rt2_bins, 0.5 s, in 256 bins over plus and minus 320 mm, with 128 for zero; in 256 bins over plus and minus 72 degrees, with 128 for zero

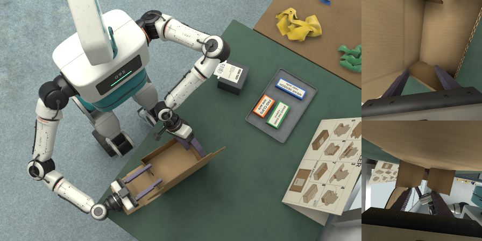R 478 -125 889, 6 100 -4, -100 6 -3, 64. L 506 71 864, 60 11 -79, -77 -18 -61, 88. Base. Camera 773 -208 2346, -26 20 -94, 64 77 -1

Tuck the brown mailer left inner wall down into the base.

0 127 128 126 128 131 128 130 132 128 135 119 128 122 50 128 128 128
